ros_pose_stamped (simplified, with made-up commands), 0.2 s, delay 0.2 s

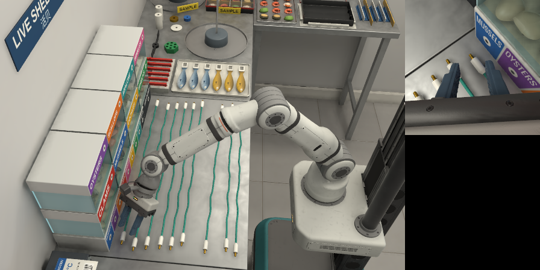R 712 312 53, 35 53 -77, 84 -54 1, 37. Base. Camera 423 950 1181, 6 -68 -73, -99 -10 1
pose: {position: {x: 0.7120, y: 0.3118, z: 0.0526}, orientation: {x: -0.824, y: -0.455, z: -0.298, w: 0.160}}
gripper: {position: 0.0367}
base: {forward: 0.0000, left: 0.0000, turn_left: 0.000}

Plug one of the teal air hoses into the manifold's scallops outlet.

pose: {position: {x: 0.7231, y: 0.3171, z: 0.0243}, orientation: {x: -0.820, y: -0.461, z: -0.297, w: 0.162}}
base: {forward: -0.0001, left: 0.0000, turn_left: 0.000}
